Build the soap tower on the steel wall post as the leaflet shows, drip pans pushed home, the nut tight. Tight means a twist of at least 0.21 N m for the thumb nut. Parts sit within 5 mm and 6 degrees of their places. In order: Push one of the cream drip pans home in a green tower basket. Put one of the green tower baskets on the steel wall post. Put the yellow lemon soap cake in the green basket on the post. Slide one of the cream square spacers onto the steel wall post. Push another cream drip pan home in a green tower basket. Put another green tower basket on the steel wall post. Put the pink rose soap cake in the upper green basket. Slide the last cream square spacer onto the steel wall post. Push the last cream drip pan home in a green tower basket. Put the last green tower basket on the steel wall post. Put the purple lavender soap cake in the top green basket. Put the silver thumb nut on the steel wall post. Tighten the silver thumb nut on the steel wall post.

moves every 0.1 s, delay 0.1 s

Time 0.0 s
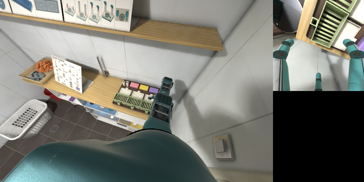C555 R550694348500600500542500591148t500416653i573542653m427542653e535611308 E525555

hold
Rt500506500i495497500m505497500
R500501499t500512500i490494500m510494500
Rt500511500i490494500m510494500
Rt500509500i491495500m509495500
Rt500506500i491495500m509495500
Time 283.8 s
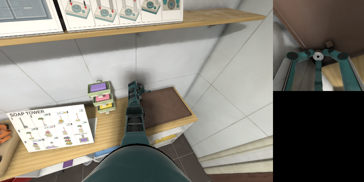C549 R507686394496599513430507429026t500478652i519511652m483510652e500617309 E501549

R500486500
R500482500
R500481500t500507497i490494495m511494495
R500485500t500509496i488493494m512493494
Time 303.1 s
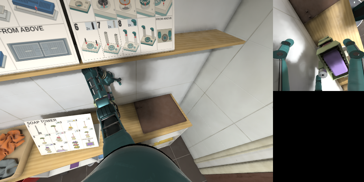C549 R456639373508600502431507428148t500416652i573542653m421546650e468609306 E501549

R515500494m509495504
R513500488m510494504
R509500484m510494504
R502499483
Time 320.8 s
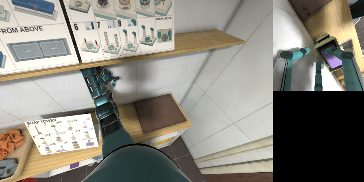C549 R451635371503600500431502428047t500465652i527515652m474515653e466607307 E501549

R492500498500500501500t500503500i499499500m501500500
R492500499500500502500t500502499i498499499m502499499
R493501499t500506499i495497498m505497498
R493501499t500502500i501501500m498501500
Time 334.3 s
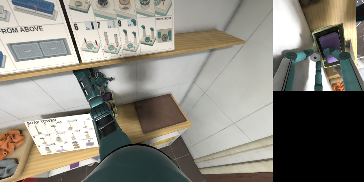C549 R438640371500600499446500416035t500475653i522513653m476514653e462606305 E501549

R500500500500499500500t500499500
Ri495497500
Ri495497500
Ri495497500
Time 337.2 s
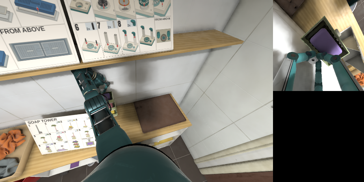C549 R436641371500600497418499443011t500482649i501501648m480511651e457595311 E501549

hold
R497497516504504501500
R497498516505507501500
R497498516505508501500
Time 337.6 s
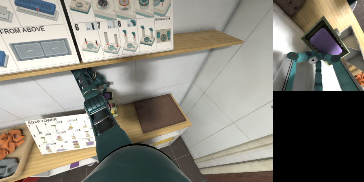C549 R436641371500600498416499446011t500482649i501501648m480511651e457595311 E501549

R498498516505508501500
R498498517505509501500
R499498517505509501500
hold
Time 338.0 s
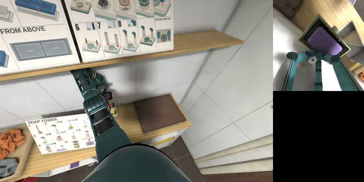C549 R436642371499600501411500455010t500481649i500500647m482510650e457595311 E501549

Rt500525486i475486475
hold
hold
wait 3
R500497512t500513494i486492489m517490490
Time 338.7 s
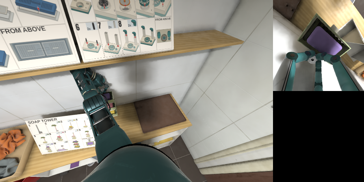C549 R436642371499600501410500457010t500480650i500500647m482510650e457594311 E501549

R500496507504500501500t500499500i499500500m501500500
R500496504503499501500i501500500m499500500
R501496502502498500500t500499500i501501500m499501500
R501496502501497500500i501501499m499501499
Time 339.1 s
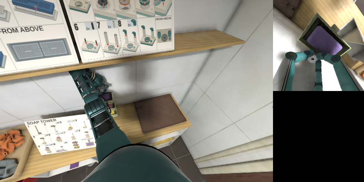C549 R436641369499600504410500455015t500477650i502501648m481511651e458598306 E501549

R501496502501496500500t500499499i501501499m498501499
R502495502500494500500t500493500i512507502m494503500
R502495500498492499500t500494501i512507503m495503501
R502492499497488499500t500490502i520512504m492505502
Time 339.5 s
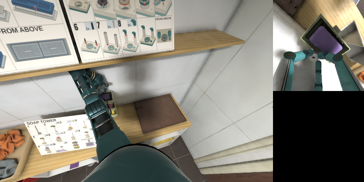C549 R436639369499600504414501449025t500473650i508504648m477513651e458600306 E501549

R503489499497485499500t500487502i521512503m489506501
R509490500498486498500t500483501i522513502m486508501
R515492501499489498500t500482500i520512501m484509500
R523495504500493498500t500482500i518511500m484509500
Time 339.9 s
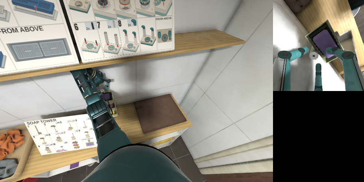C549 R438636369500600500424500435058t500459652i529516652m467519652e459601306 E501549

R529497507500497497500t500482500i517510500m484509500
R532499508500498497500t500482500i517510500m484509500
R533499509501499497500t500482500i517510500m484509500
R531499508501499497500t500482500i516509500m484509500
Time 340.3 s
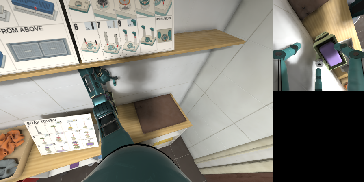C549 R451634371504600500430503429111t500433653i553531653m445532653e464605307 E501549

R527499507501499497500t500488501i516509500m485509500
R519499505501499497500t500492500i512507499
R511500503t500494499
Rt500497499
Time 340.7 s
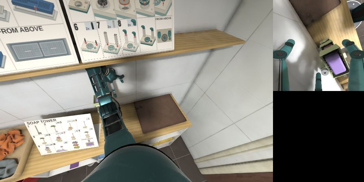C549 R460634374508600502431507428147t500418653i570541653m428542653e469608308 E501549

R501500500t500499500i501501500
Rt500501500
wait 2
R500502500
R499505500
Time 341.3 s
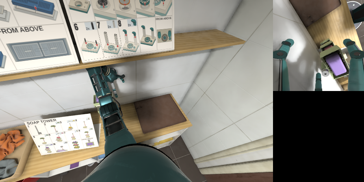C549 R462634374509600502431507428148t500416652i573542652m427542653e470608308 E501549

R499510499
R499513498
R498512498
R498509498
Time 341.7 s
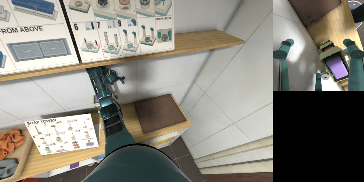C549 R461638374509600502431507428148t500416652i573542652m427542653e470610307 E501549

R497506497
R497503496
R498501495
R499501494
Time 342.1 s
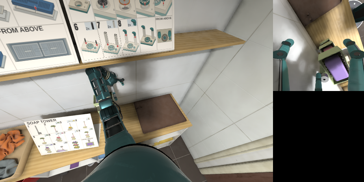C549 R460640373509600502430508429148t500416652i573542652m427542653e470612305 E501549

R499501493m499500499
R499501493
R499500492
R499500491
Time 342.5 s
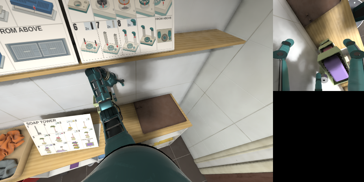C549 R460641371508600503429508430148t500416652i573542652m427542653e470613304 E501549

hold
hold
hold
R498499493
Rm502499501
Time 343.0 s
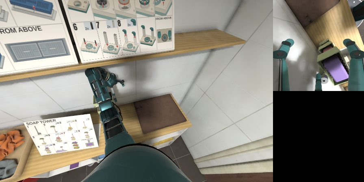C549 R461641370509600503428508431148t500416652i573542652m425543652e470614303 E501549

hold
Rm503498501
hold
Rm503498502
R498499492
R498500491m504498502
R497500490
R497500489
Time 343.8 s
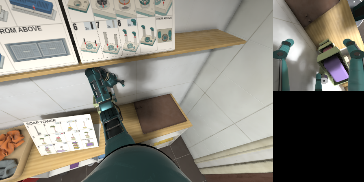C549 R461641370509600503428508432148t500416652i573542652m425543652e470614303 E501549

R497500487m505497502
R497500486
R497500485
R497500484m506496503
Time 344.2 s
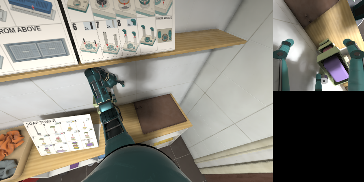C549 R461641369509600504426509433148t500416652i573542652m425543652e470615301 E501549

R497500484m507496503
hold
R496499485m509495503
Rm510494504
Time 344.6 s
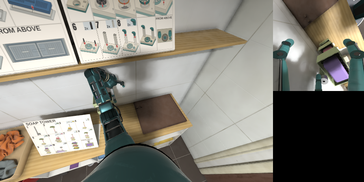C549 R461641368509600504425509434148t500416652i573542652m424544651e470615301 E501549

hold
R497500485m510494504
Rm511494504
hold
Rm512493505
hold
Rm513493505
R497499486m513492505
R497499488m514492505
R497499491
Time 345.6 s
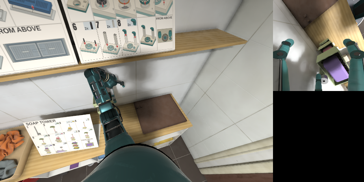C549 R461641368509600504425509435148t500416652i573542652m425543651e470615301 E501549

R498499494m514492505
R499499497
R500499499
R502499501
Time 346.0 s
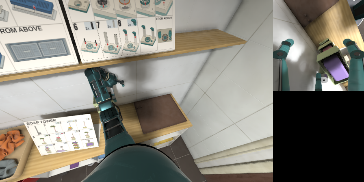C549 R461640370508600503427508432148t500416652i573542652m428542653e470613303 E501549

R504498503
R506493506m496502498
R506490506m490506496
R507487502501499500500
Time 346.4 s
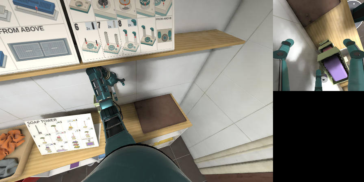C549 R462639373509600502430507429144t500416652i573542652m438536656e471612306 E501549

R508485494502499499500m494504498
R513488483504498498500
R519493473506497497500
R524498467508496496500
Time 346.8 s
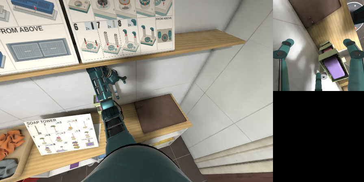C549 R466634370510599505432511428148t500416652i573542652m428542653e472614304 E501549

R527499464509496495500
R528499463509497495500
R528499463508497495500
R525500467507497496500
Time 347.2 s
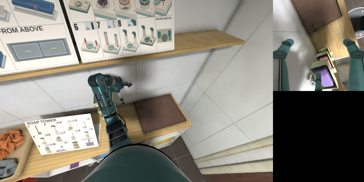C549 R476633356515597519437524427148t500416652i573542652m427542653e477629292 E501549

R521500473506497496500
R514500483
R508500491502500498500
R503500497501500499500
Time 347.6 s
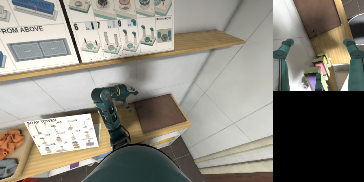C549 R485632345518594529441534427148t500416652i573542652m427542653e482638282 E501549

hold
R500500500
hold
hold
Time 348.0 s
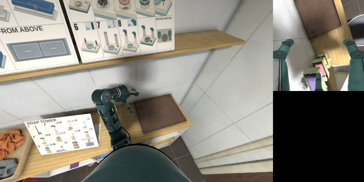C549 R486632344519594530441535427148t500416652i573542652m427542653e482639280 E501549

hold
hold
hold
hold
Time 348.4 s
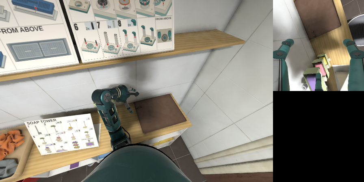C549 R486632344519594530441535427148t500416652i573542652m427542653e482639280 E501549

hold
hold
hold
hold
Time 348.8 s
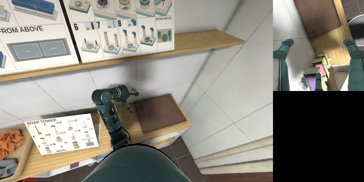C549 R486632344519594530441535427148t500416652i573542652m427542653e482639280 E501549

done
